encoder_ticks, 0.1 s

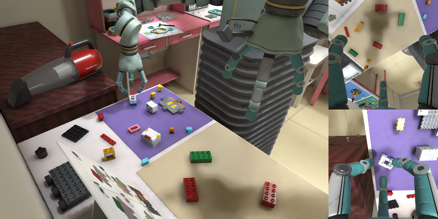R joints 80 38 -88 102 -133 107 146, 496 -179 66, 0 0 -100, 44 90 0, 42, tips 0 -29 146, 25 14 147, -25 14 147. L joints 121 53 -100 96 -116 128 -92, 471 323 321, 0 0 -100, 0 -100 0, 142, tips 0 82 147, 71 -41 147, -71 -41 147. Torso joints 304. Base. Camera 860 542 577, -47 -64 -61, -82 57 2
2963,2477,1052,3207,540,3265,3712,42,0,-29,146,25,14,147,-25,14,147,3426,2648,908,3141,731,3508,1000,142,0,82,147,71,-41,147,-71,-41,147,304,0,0,2048

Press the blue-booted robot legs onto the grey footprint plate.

2944,2473,1051,3195,533,3249,3715,42,0,-29,146,25,14,147,-25,14,147,3426,2648,908,3141,731,3508,1000,142,0,82,147,71,-41,147,-71,-41,147,304,0,0,2048
